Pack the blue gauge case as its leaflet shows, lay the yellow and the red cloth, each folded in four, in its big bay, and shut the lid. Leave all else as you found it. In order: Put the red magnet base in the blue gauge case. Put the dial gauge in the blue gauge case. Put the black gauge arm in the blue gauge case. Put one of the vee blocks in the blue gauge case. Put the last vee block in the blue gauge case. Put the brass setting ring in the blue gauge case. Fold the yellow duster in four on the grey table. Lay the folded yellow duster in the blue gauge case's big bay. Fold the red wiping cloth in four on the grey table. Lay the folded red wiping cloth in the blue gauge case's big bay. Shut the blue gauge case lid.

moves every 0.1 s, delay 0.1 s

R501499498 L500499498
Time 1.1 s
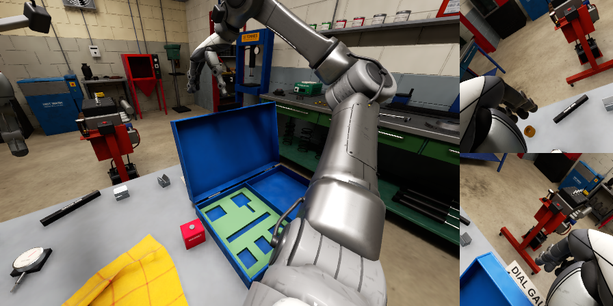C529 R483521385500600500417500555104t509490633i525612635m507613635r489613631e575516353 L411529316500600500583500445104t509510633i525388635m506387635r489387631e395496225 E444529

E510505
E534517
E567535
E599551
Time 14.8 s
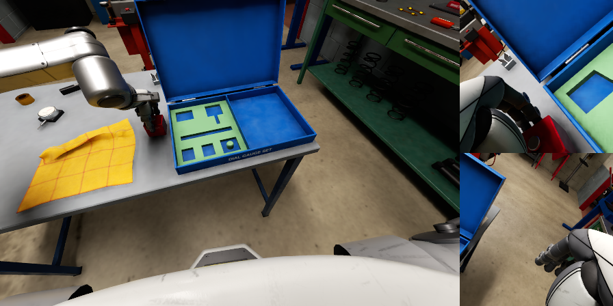C554 R608512352500600500486500599104t509490633i525612635m507613635r489613631e645507262 L438600356500600500517500402044t513481634i526420636m507420635r489456570e365538289 E492554

Lt504463488i498520495m499519493r500500497
Lt503463488r500500497
Lt503463488r500500497
Lt503463488r500499497
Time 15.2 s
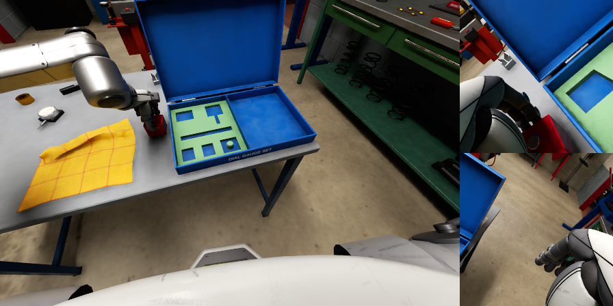C554 R608512352500600500486500599104t509490633i525612635m507613635r489613631e645507262 L438600356500600500517500401043t514479634i526420635m507420635r489456566e365538290 E492554

Lt503463488r500499497
L499496499t503463488r500499497
L499491499t503463488
L501481500t503463488r500499498
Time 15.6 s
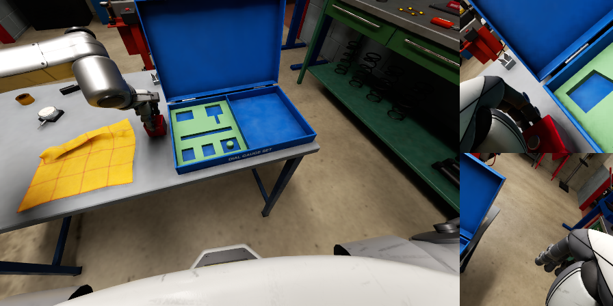C554 R608512352500600500486500599104t509490633i525612635m507613635r489613631e645507262 L438600356500600500517500401043t514479634i526420635m507420635r489455562e365538289 E492554

L503470501t503463488m499519494r500498499
L507458503500499500500t503463488
L512454507500498500500t503463488
L521456513500497500500t503463488
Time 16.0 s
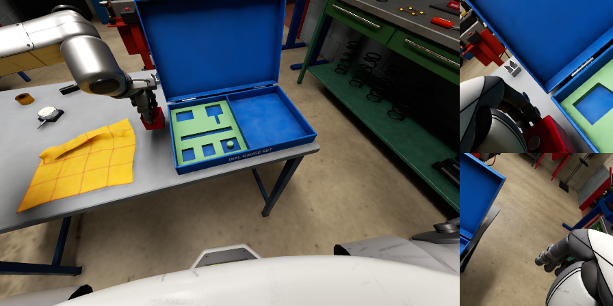C554 R608512351500600500486500599104t509490633i525612635m507613635r489613631e645507262 L440590357500600500518500402043t514479634i525421635m506420635r489453560e367533290 E492554

L527464518500496500500t503463488
L531479521501495500500t503463488
L531496521501495500500t503463488
L526512517500496500500t503463488
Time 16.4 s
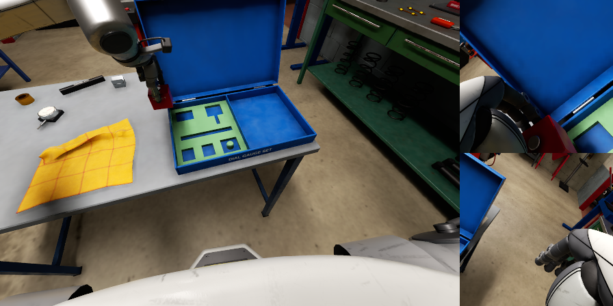C554 R608512352500600500486500599104t509490633i525612635m507613635r489613631e645507262 L450577364500600500524500403043t514479634i525421635m506420636r489453560e377527301 E492554

L519521512501497500500t503463488
L510523505501498500500t503463488
L503519501t503463488
L500512499t503463488
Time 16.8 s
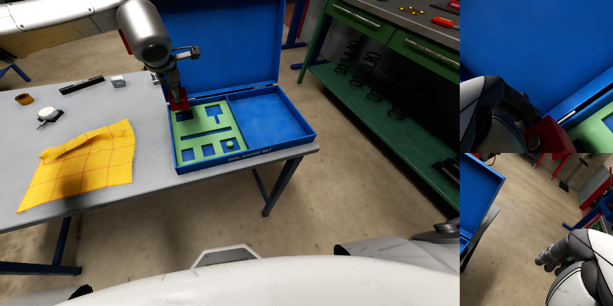C554 R608512351500600500486500599104t509490633i525612635m507613635r489613631e645507262 L459585370500600500528500404043t514479634i525421635m506420636r489453560e386532309 E492554

L500506498t503463488
L499500499t503463488
Lt503463488
Lt502463488
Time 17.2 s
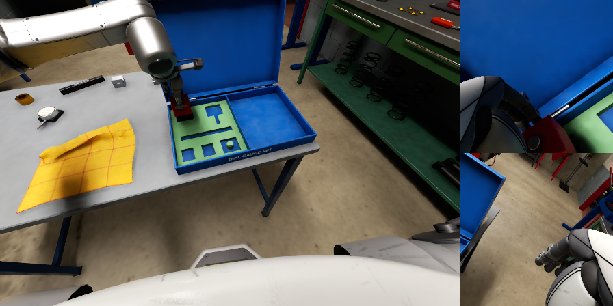C554 R608512351500600500486500599104t509490633i525612635m507613635r489613631e645507262 L459590371500600500528500404043t514479634i525421635m506420636r489453560e386535310 E492554

Lt502463488
Lt502463488
Lt502463488
L500497498t502463488
L500498498t502463488
L500499499t502463488
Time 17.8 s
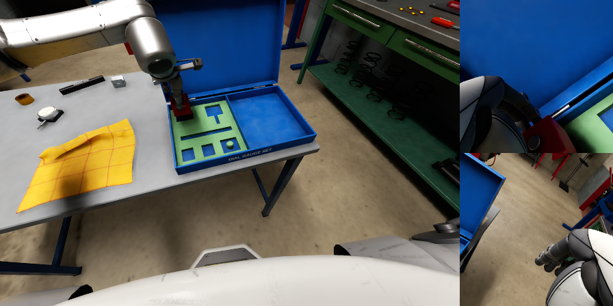C554 R608512351500600500486500599104t509490633i525612635m507613635r489613631e645507262 L459590371500600500528500404043t514479634i525421635m506420636r489453560e386535310 E492554

L499500499t502463488
L499502499t502463488
L500502499500499500500t502463488
L500501499t502463488
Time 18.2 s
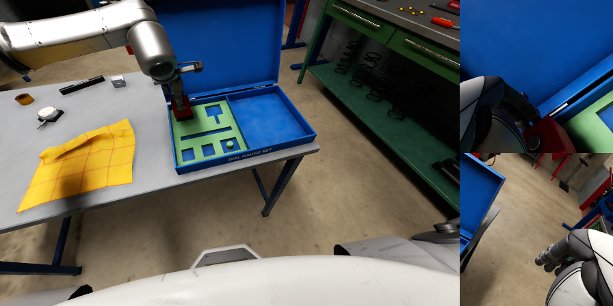C554 R608512351500600500486500599104t509490633i525612635m507613635r489613631e645507262 L459592371500600500528500404043t514479634i525421635m506420636r489453560e386536310 E492554

L500501499t502463488
L500501499t502463488
L499501499t502463488
L499501498t502463488
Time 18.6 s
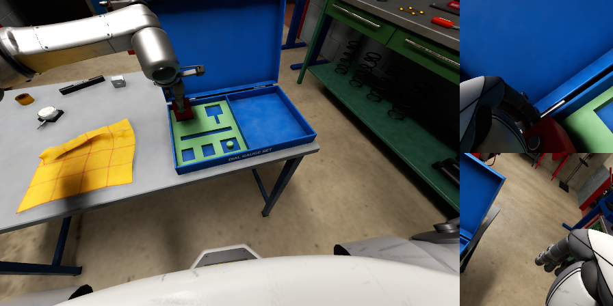C554 R608512351500600500486500599104t509490633i525612635m507613635r489613631e645507262 L460595371500600500529500404043t514479634i525421635m506420636r489453560e387537311 E492554

L500502498t502463488
L500502499t502463488
L499501499t502463488
L499501498t501463488
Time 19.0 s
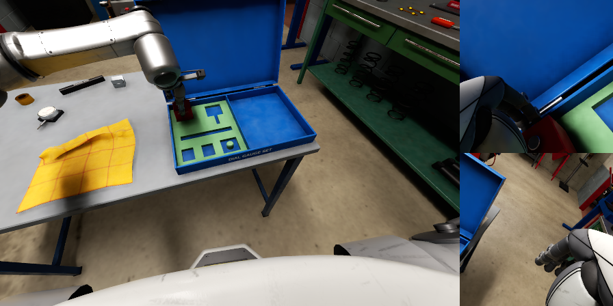C554 R608512351500600500486500599104t509490633i525612635m507613635r489613631e645507262 L460597371500600500529500404043t514479634i525421635m506420636r489453560e387538311 E492554

L500500498t501463488
Lt501463488
L499497499t501463488
Lt501463488
Lt501463488
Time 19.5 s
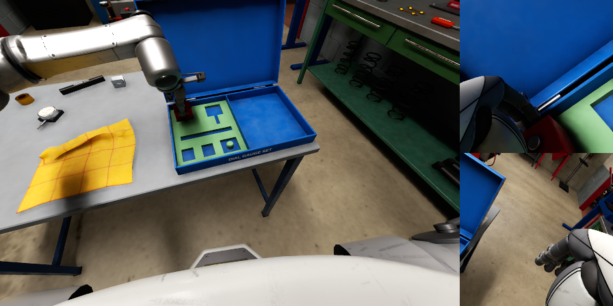C554 R608512351500600500486500599104t509490633i525612635m507613635r489613631e645507262 L460599371500600500529500404043t514479634i525420635m506420636r489453560e387539311 E492554

Lt501463488
L500500498t500481496i499510498m500510497
Lt500501500i500501500m500501500
Li500499500m500499500
hold
Lt500501500i500500499m500500499
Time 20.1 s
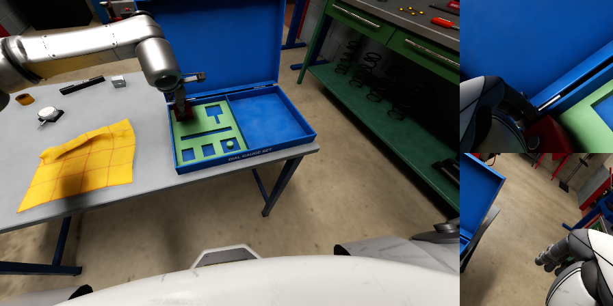C554 R608512352500600500486500599104t509490633i525612635m507613635r489613631e645507262 L460599371500600500529500404047t513481634i526418636m506418636r489453560e387539311 E492554

Li500499500m500499500
Lt499505500i500496500m500496500
Li500494500m500495500r500502505
Lt500502500i500496500m500497500
Li500500501m500500499r500501506
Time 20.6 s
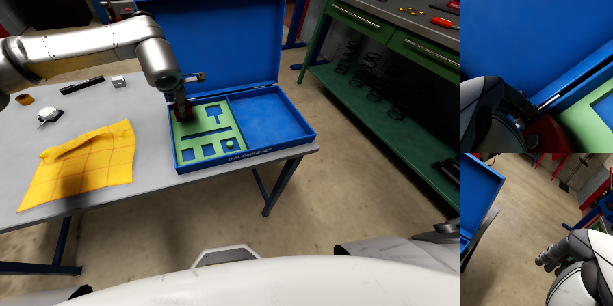C554 R608512352500600500486500599104t509490633i525612635m507613635r489613631e645507262 L460599371500600500529500404056t513485634i526413635m506413636r489455563e387539311 E492554

Lt500499500i500502500m500501500r500501506
Lt500499500
Lr500501503
hold
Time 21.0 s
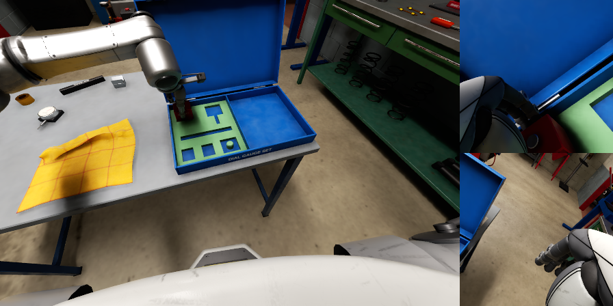C554 R608512352500600500486500599104t509490633i525612635m507613635r489613631e645507262 L460599371500600500529500404054t513484634i526414635m506414636r489456571e387539311 E492554

hold
L499495499t499503500i500496500m500497500
L498491499t499507500i500493500m500493500
L496486497500499500500
L492482495500498500500i500496500
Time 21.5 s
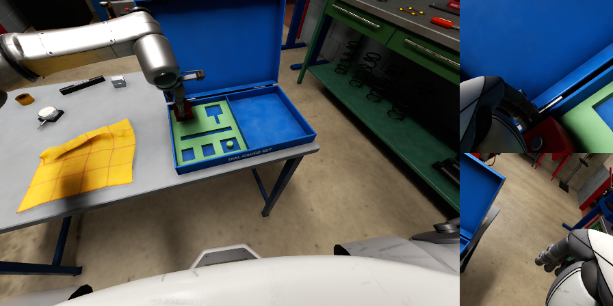C554 R608512352500600500486500599104t509490633i525612635m507613635r489613631e645507262 L459597371500600500529500404064t512489634i526409635m506409636r489456571e387538311 E492554

L482482491500495500500
L471485486500492500500
L461491482500489500500
L453495480500487500500
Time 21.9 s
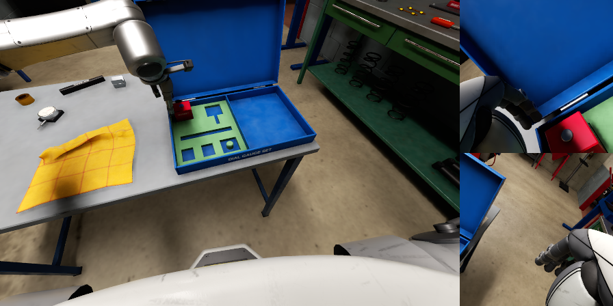C554 R608512352500600500486500599104t509490633i525612635m507613635r489613631e645507262 L450590367500600500538500407068t512491634i526407635m506407636r489456571e382534307 E492554

L449497482500486500500
L447498485500486500500
L446498489499486500500
L445498493499487500500
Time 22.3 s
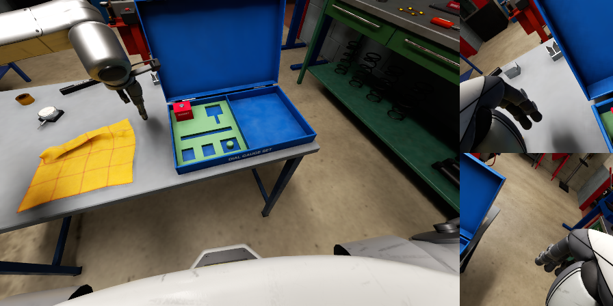C554 R608512352500600500486500599104t509490633i525612635m507613635r489613631e645507262 L428589360501600501556500417068t512491634i526407635m506407636r489456571e370532294 E492554

L445498496500488501500
L444498497500488501500
L444498500500488500500
L445498502500488500500
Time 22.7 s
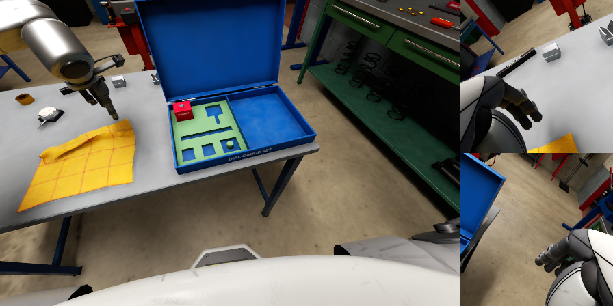C554 R608512352500600500486500599104t509490633i525612635m507613635r489613631e645507262 L404588358500600500571500429068t512491634i526407635m506407636r489456571e361530281 E492554

L446498504500488501500
L445498505500489501500
L445498506500489501500
L446498508501489501500
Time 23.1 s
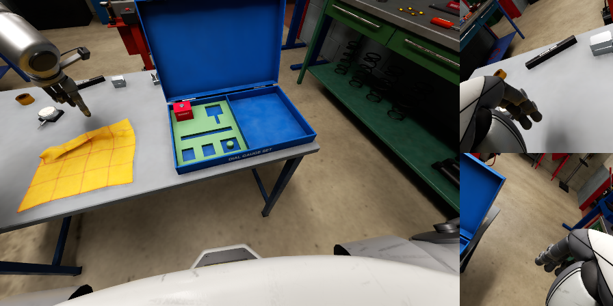C554 R608512352500600500486500599104t509490633i525612635m507613635r489613631e645507262 L381588360500600500582500442068t512491634i526407635m506407636r489456571e356530272 E492554

L447498511501490500500
L448498513500491500500
L448498514500491501500
L449499515501491501500
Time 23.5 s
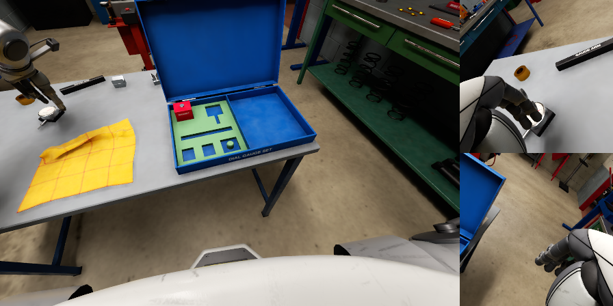C554 R608512352500600500486500599104t509490633i525612635m507613635r489613631e645507262 L357587366501600499589499455068t512491634i526407635m506407636r489456571e355530270 E492554

L453501514501491501500
L459503513501492501500
L470506509501495501500
L481508506501497501500
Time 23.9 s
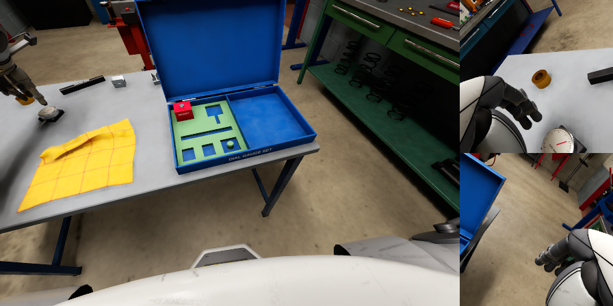C554 R608512352500600500486500599104t509490633i525612635m507613635r489613631e646507262 L338588371501600499594499467068t512491634i526407635m506407636r489456571e357533274 E492554

L491508503
L498506501
L500503500
hold
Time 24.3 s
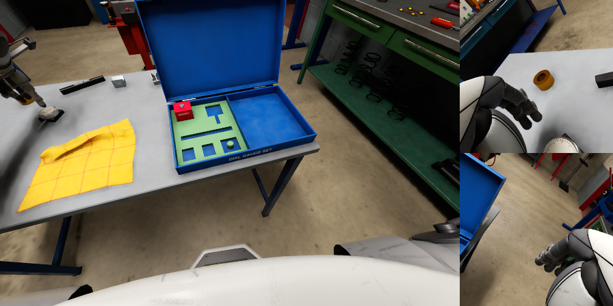C554 R608512352500600500486500599104t509490633i525612635m507613635r489613631e646507262 L334592372500600500595500468068t512491634i526407635m506407636r489456571e358535276 E492554

L501499499
hold
hold
L500503499
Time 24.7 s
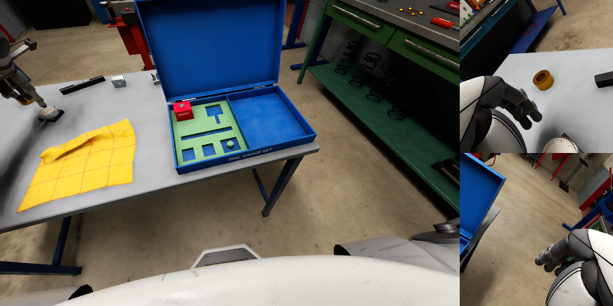C554 R608512352500600500486500599104t509490633i525612635m507613635r489613631e645507262 L334592373500600500595500468068t512491634i526407635m506407636r489456571e358535276 E492554

L500508500
L500514500500501500500
L500518500
L500520499
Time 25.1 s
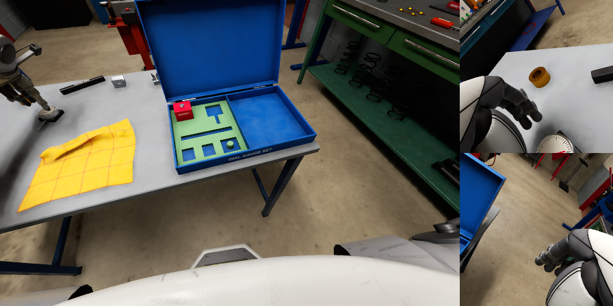C554 R608512352500600500486500599104t509490633i525612635m507613635r489613631e645507262 L334597373500600500595500467068t512491634i526407635m506407636r489456571e358537277 E492554

L500518499
L500513499
L500508499
L500503499
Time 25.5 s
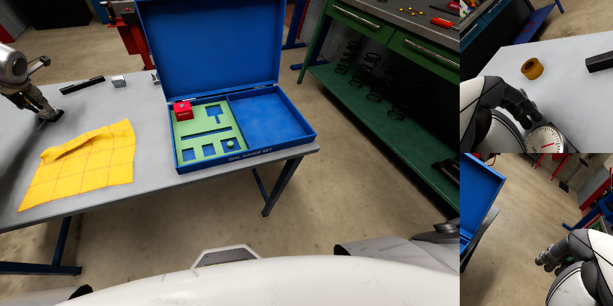C554 R608512352500600500486500599104t509490633i525612635m507613635r489613631e646507262 L334604373500600500595500468068t512491634i526407635m506407636r489456571e358540277 E492554

hold
hold
L501499499
hold
Lt501497500i500504500m500504500
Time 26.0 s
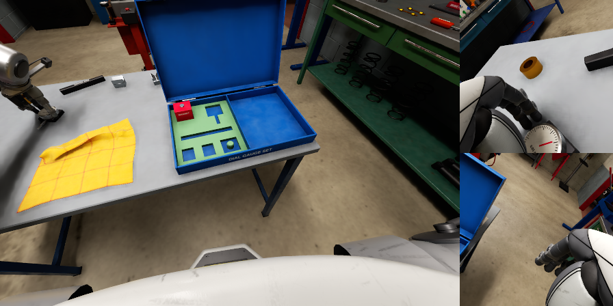C554 R608512352500600500486500599104t509490633i525612635m507613635r489613631e646507262 L334604373500600500595500468068t512491634i526407635m506407636r489456571e358540277 E492554

Lt501495500i500505500m500505500
Lt501495500i500505500m500505500
Lt501496500i500505500m500505500
Lt501496500i500505500m500505500
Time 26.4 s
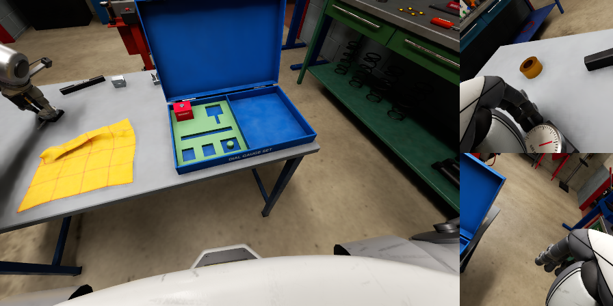C554 R608512352500600500486500599104t509490633i525612635m507613635r489613631e645507262 L334604373500600500595500468058t512487634i526412635m506412636r489456571e358540277 E492554

Lt500501500i500505500m500505500
Li500505500m500506500
Lt500499500i500501500m500501500
L500499499t501486499i500503500m500503499r500500499
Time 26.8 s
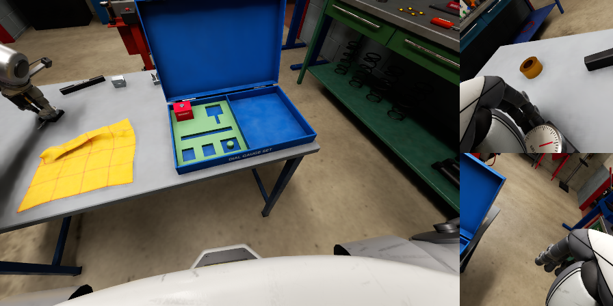C554 R608512352500600500486500599104t509490633i525612635m507613635r489613631e645507262 L334604373500600500595500468053t512487634i526418635m506419636r489456571e358540277 E492554

Lt502475496i499507499m500507497r500500497
Lt503470494i499514498m500513496
Lt502472494i498515497r500500497
Lt502471494i498518497m500516496r500500497
Lt502471494r500500497
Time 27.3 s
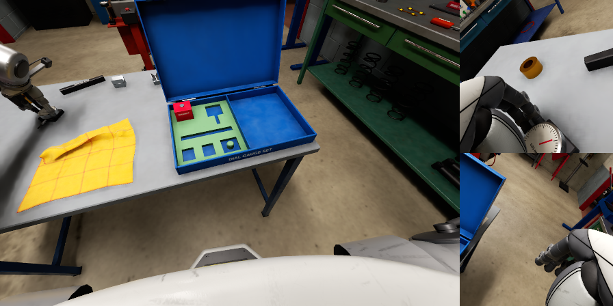C554 R608512352500600500486500599104t509490633i525612635m507613635r489613631e645507262 L334604373500600500595500468049t513482634i526417636m507418635r489456568e358540277 E492554

Lt502470493i498517497r500499497
Lt502470493i498516497m500514496r500499497
Lt502470493r500499497
Lt502470493r500499497
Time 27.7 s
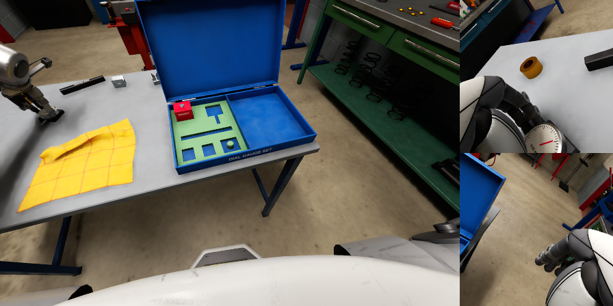C554 R608512352500600500486500599104t509490633i525612635m507613635r489613631e645507262 L334604373500600500595500468049t513483634i526418636m507419635r489455564e358540277 E492554

Lt502470493
L500496499t502470493r500499499
L500491499t502470493r500499499
L500483499t502470493
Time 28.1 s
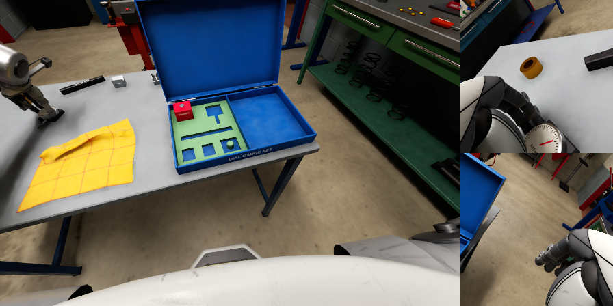C554 R608512352500600500486500599104t509490633i525612635m507613635r489613631e645507262 L334604373500600500595500468049t513483634i526418636m507419635r489454561e358540277 E492554

L502477499t502470493
L507473497t502470493
L514472495t502470493
L525475493500499500500t502470493
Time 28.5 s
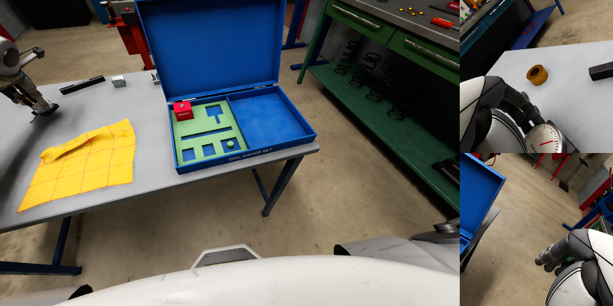C554 R608512352500600500486500599104t509490633i525612635m507613635r489613631e646507262 L335596373500600500595500468049t513483634i526418636m507419635r489454560e358536276 E492554

L536479491500498500500t502470493
L544483488500497500500t502470493
L549485487500497500500t502470493
L552486487499497500500t502470493
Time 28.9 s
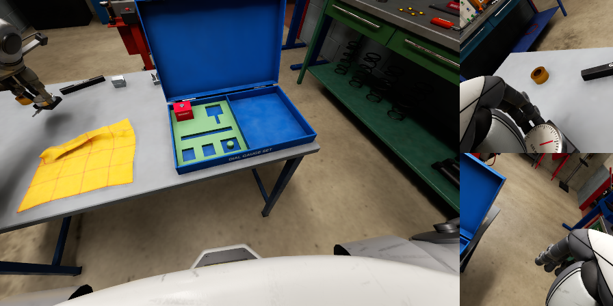C554 R608512352500600500486500599104t509490633i525612635m507613635r489613631e646507262 L349587369500600501595501470049t513483634i526418636m507419635r489454560e358532275 E492554

L553486487499497499500t502470493
L552487488499497499500t502470493
L552488490499497499500t502470493e512493519
L554490492500497499500t502470493e515493523
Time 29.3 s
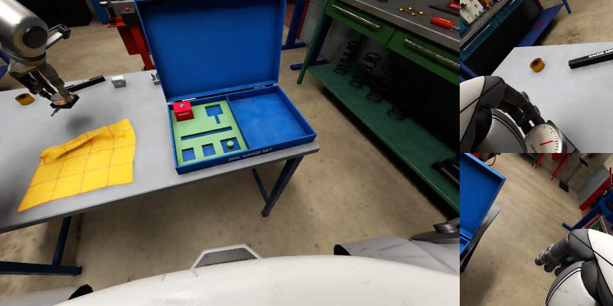C554 R608512352500600500486500599104t509490633i525612635m507613635r489613631e645507262 L371581364499600501597501474049t513483634i526418636m507419635r489454560e360529278 E492554

L555492493500496500500t502470493e520487527
L555493495499496500500t502470493e524479528
L555493496499497499500t502470493e529474529
L555494497499497499500t502470493e533473529
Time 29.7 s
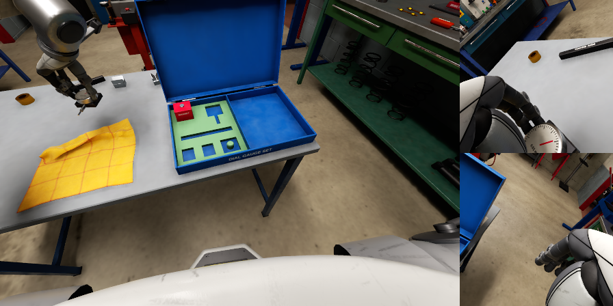C554 R608512352500600500486500599104t509490633i525612635m507613635r489613631e645507262 L395578362499600501598501480049t513483634i526418636m507419635r489454560e367523287 E492554

L554495497500496499500t502470493e537471528
L554496499500496499500t502470493e541471528
L554497501500496500500t502470493e546471527
L554498503500497500500t502470493e551473526
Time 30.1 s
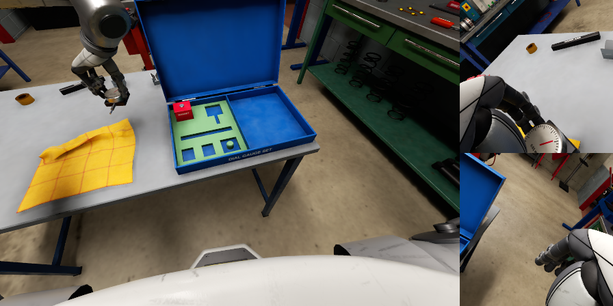C554 R608512352500600500486500599104t509490633i525612635m507613635r489613631e645507262 L418577361500600501599501485049t513483634i526418636m507419635r489454560e382510299 E492554

L553499504500496499500t502470493e553477524
L553500505500496499500t502470493e550488523
L552502506500496499500t502470493e551494522
L551504508500497499500t502470493e552498521
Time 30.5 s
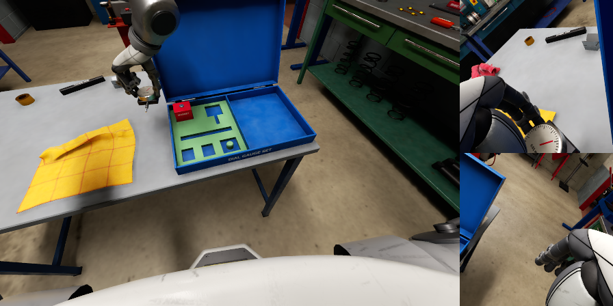C554 R608512352500600500486500599104t509490633i525612635m507613635r489613631e645507262 L442577363499600501600501491049t513483634i526418636m507419635r489454560e403500310 E492554

L550505511500497500500t502470493e551505520
L549509514500496500500t502470493e550515520
L547511517501496499500t502470493e550520519
L546513518501497499500t502470493
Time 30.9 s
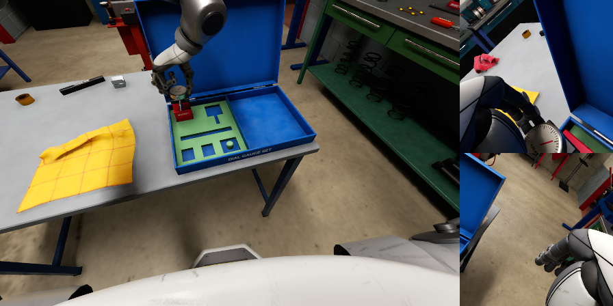C554 R608512352500600500486500599104t509490633i525612635m507613635r489613631e645507262 L464580369499600500600501497049t513483634i526418636m507419635r489454560e426502318 E492554

L542514517501497499500t502470493
L534516513501497499500t502470493
L524517510501498500500t502470493
L513518505t502470493
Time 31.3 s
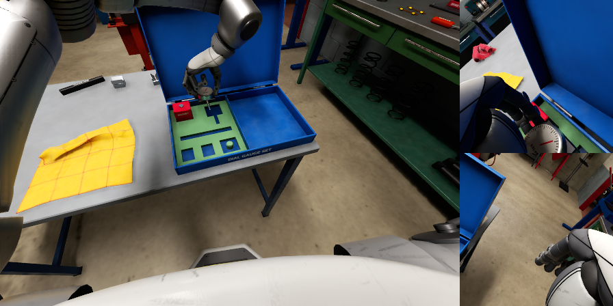C554 R608512351500600500486500599104t509490633i525612635m507613635r489613631e645507262 L482586376499600500600501502049t513483634i526418636m507419635r489454560e445512324 E492554

L505516502501500499500t502470493
L500512500t502470493
L498507499t502470493
Lt502470493
